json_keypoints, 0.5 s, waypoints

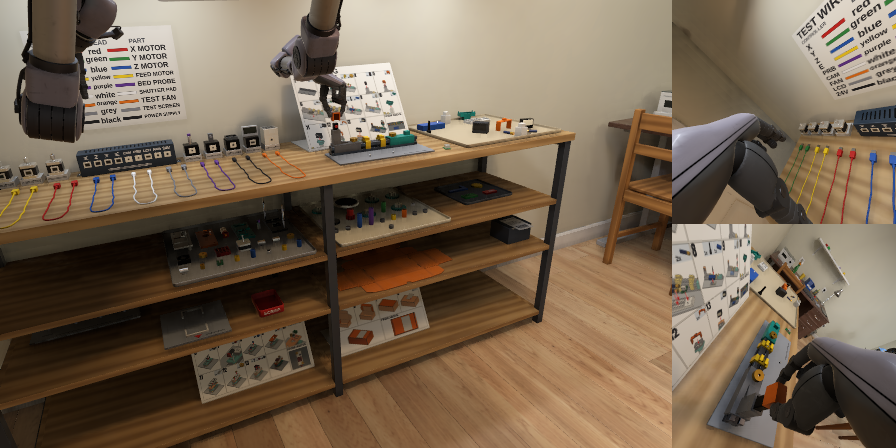R 525 -402 995, -20 4 -98, -24 -97 1, 10, tips 15 29 124, 22 63 125, 5 45 62, -12 43 56, -28 40 51. L 473 334 1141, 12 23 -97, -62 -74 -25, 96, tips 15 12 123, 26 -105 124, 5 -106 125, -16 -106 122, -40 -102 103. Base. Camera -826 180 1236, 85 -35 -39, -40 -91 -5
{"right": {"points": [549.9, -407.3, 1112.5, 529.0, -387.5, 995.0, 521.9, -416.8, 995.3], "thumb": [14.8, 28.9, 123.8], "index": [21.9, 63.0, 125.5], "middle": [5.0, 45.1, 62.4], "ring": [-11.7, 42.6, 55.9], "little": [-27.8, 40.3, 50.7]}, "left": {"points": [458.4, 306.9, 1256.7, 436.4, 291.1, 1126.2, 508.6, 377.2, 1155.2], "thumb": [15.0, 12.0, 123.1], "index": [25.9, -105.4, 124.4], "middle": [5.0, -106.2, 125.3], "ring": [-16.1, -106.3, 121.7], "little": [-39.7, -102.0, 103.2]}, "base": [0.0, 0.0, 0.000]}

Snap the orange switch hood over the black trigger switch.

{"right": {"points": [549.3, -403.6, 1111.4, 526.9, -390.5, 993.8, 521.7, -409.8, 994.4], "thumb": [21.1, 56.3, 113.8], "index": [19.8, 35.5, 113.1], "middle": [5.0, 44.3, 62.9], "ring": [-11.6, 42.7, 55.8], "little": [-27.6, 40.3, 50.7]}, "left": {"points": [458.7, 307.0, 1256.7, 436.3, 291.0, 1126.3, 508.4, 377.2, 1154.9]}, "base": [0.0, -0.1, 0.000]}
